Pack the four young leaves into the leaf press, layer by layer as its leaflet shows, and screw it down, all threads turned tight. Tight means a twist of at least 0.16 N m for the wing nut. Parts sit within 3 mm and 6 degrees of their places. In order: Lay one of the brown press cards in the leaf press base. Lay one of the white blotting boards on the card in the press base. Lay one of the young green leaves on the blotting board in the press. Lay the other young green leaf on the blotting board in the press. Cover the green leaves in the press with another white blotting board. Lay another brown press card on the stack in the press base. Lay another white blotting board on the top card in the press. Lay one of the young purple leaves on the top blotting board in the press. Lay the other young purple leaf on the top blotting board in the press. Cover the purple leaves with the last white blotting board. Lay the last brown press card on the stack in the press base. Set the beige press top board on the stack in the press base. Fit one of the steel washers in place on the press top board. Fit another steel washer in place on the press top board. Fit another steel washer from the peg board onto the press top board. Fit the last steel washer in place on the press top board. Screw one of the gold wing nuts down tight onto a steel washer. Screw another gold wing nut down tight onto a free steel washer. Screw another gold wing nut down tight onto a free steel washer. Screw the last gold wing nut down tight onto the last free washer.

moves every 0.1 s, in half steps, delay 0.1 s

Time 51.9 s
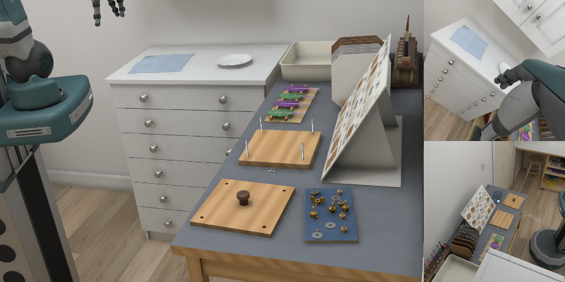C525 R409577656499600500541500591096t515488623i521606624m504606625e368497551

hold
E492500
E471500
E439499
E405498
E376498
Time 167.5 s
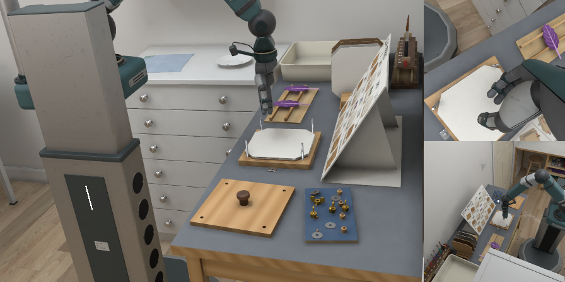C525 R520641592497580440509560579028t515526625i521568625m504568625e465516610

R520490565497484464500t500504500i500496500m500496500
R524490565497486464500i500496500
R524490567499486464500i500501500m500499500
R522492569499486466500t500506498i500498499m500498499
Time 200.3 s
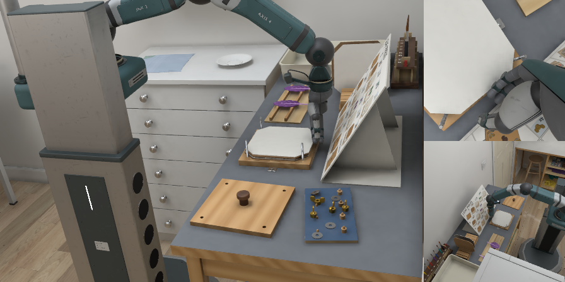C525 R553660574490580441513560579030t515524624i521570625m504570625e485553601

R506476498
R508450498
R494422502
R474412513
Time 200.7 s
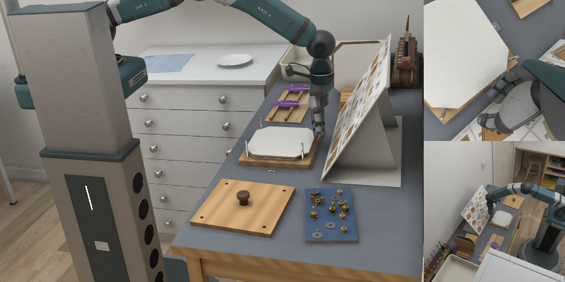C525 R554653574490580441513560579030t515524624i521570625m504570625e485550601

R443434528500498500500
R415466540500496502500
R399484547500496502500
R397488547500496502500
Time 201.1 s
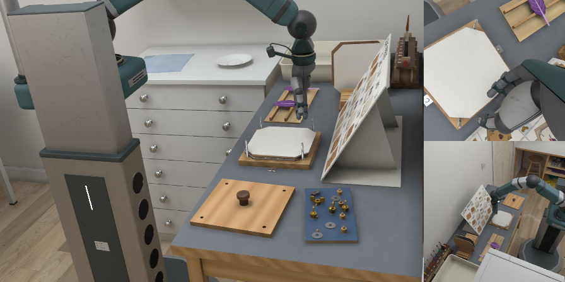C525 R543642579492580440512560579030t515524624i521570625m504570625e477532604

R395492549500494502500
R403494545500494502500
R439496530
R476498511
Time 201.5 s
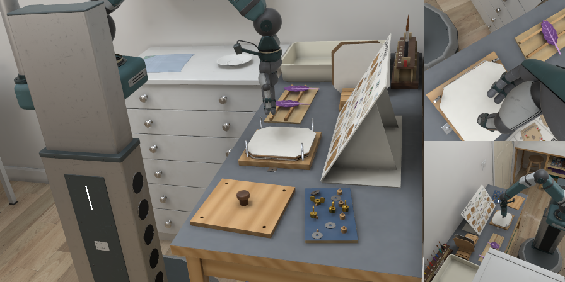C525 R520639590494580440508560579030t515524624i521570625m504570625e466517609

hold
hold
hold
hold
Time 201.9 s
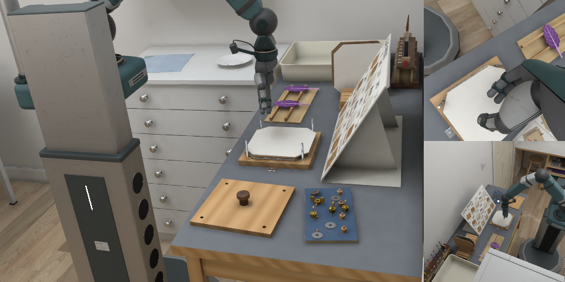C525 R519639590494580440508560579030t515524624i521570625m504570625e464516610

B504500500
B514500500
B528500500
B542500500
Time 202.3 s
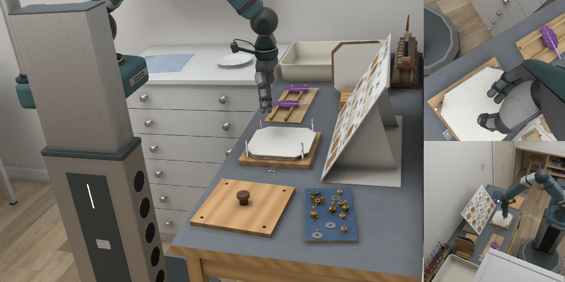C525 R520639591494580440508560580030t515524624i521570625m504570625e465516612

B552500500
B559500499
R500500502 B562500499
B561500499
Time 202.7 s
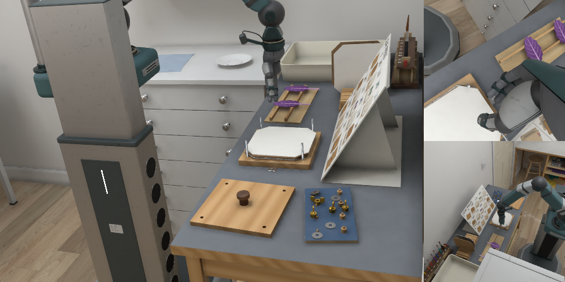C525 R527639611494580440508560579030t515524624i521570625m504570625e472516630

B555500500
B545500500
B532500500
B517500500
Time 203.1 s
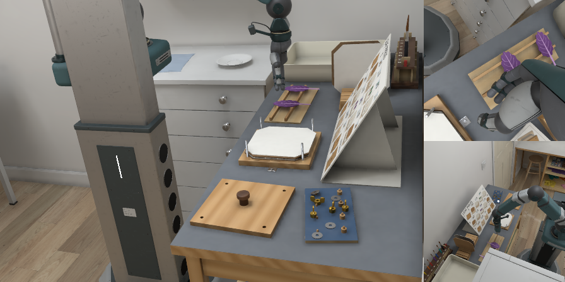C525 R535639634493580440508560579030t515524624i521570625m504570625e480516652

hold
hold
hold
hold
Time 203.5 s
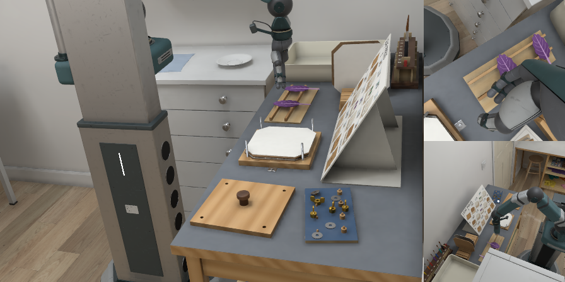C525 R536639636493580440508560580030t515524624i521570625m504570625e481516656

hold
hold
hold
hold
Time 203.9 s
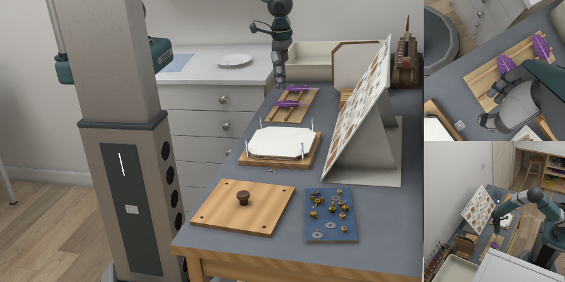C525 R536639636493580440508560579030t515524624i521570625m504570625e481516656

R502504516502476512500t500493500i500507500m500507500
R507508530507450522500t500481500i500519500m500519500
R509510540509438528500t500470500i500529500m500526500
R509508540511438528500t500471498i500528498m500527500
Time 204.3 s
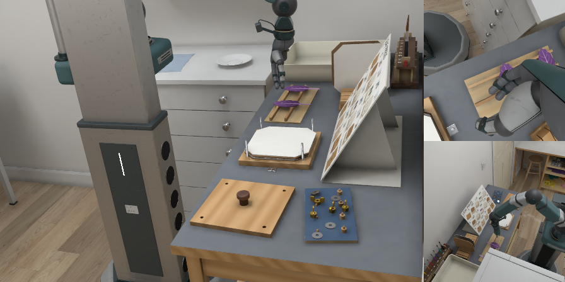C525 R537640640499581442484558580055t515513625i521582626m504582626e483518657

R507508538513438528500t500481498i500518498m500519500
R509510536517440528500t500491498
R511510536519440529500
R511508538521442529500
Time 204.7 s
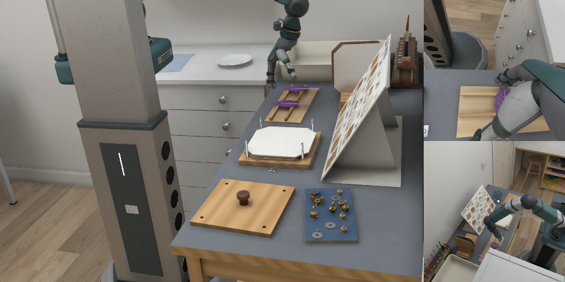C525 R539642648506586450445545571096t515489623i522606624m504605626e490525661

R511508538523444529500
R511510538525444529500
R511512536527446529500
R511518536529450527500
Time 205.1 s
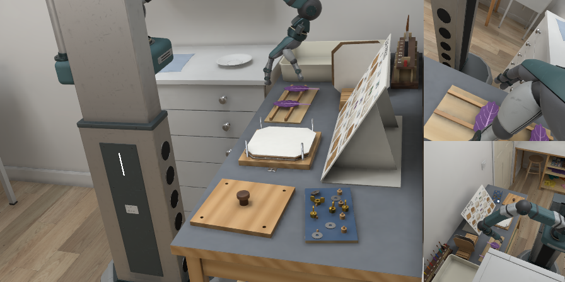C525 R541644657503595470411516542096t515488623i521606624m504606626e497534665

R509538526521464519500
R506552516512480512500
R502540506
R500516500
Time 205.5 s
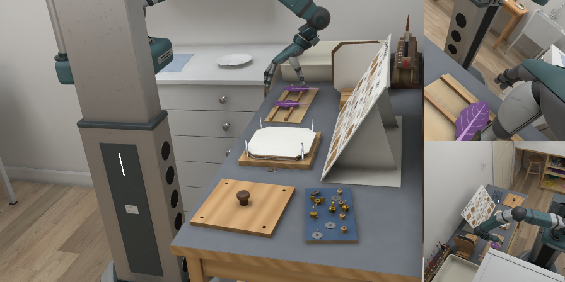C525 R543652662495598483402499522096t515488623i521606624m504606626e502547668

hold
hold
R500500500500500500500
hold
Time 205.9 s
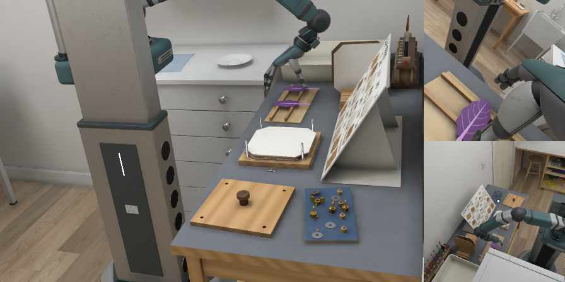C525 R543653662496598483402500522096t515488623i521606624m504606626e503548668

R500514500
R502538502
R502554504
R500552504
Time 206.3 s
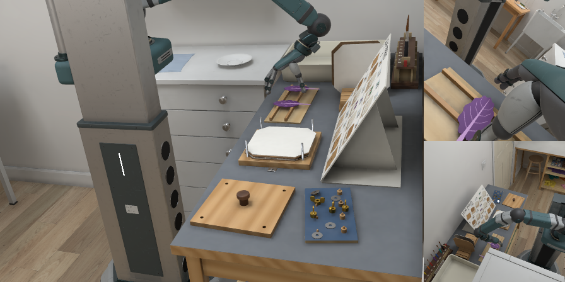C525 R543658662495598483402499522096t515488623i521606624m504606626e504551668

R500542502
R500530500
R500520500
hold
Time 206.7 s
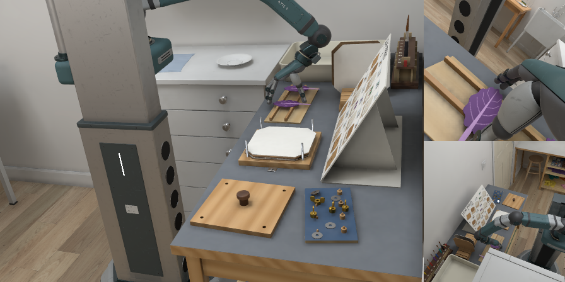C525 R543666663495598482402499522096t515488623i521606624m504606626e506558668

hold
hold
Rt500507501i500495501m500496499
hold
Rt500506501i500494501m500496500
